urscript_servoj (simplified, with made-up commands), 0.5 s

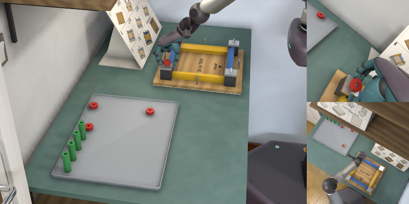R joints -46 51 -39 98 70 13 -35, 614 143 891, -1 0 -100, 100 -6 -1, 38, tips 15 20 124, 24 73 125, 6 73 125, -10 40 66, -22 39 60. Torso joints 702. Base. Camera 414 1660 1755, 14 -81 -57, -99 -17 0
servoj([-0.7958, 0.8903, -0.6892, 1.7040, 1.2173, 0.2186, -0.6120])
rq_move(154)
set_thumb([0.015, 0.020, 0.124])
set_index([0.024, 0.073, 0.125])
set_middle([0.006, 0.073, 0.125])
set_ring([-0.010, 0.040, 0.066])
set_little([-0.022, 0.039, 0.060])
set_torso([0.702])
set_base([0.000, 0.000, 0.0000])

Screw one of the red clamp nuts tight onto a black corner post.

servoj([-0.1988, 0.7738, -0.0708, 1.6590, 1.2479, 0.3083, -1.5605])
rq_move(153)
set_index([0.024, 0.074, 0.125])
set_middle([0.007, 0.074, 0.125])
set_little([-0.021, 0.039, 0.060])
set_base([0.000, 0.000, -0.0001])
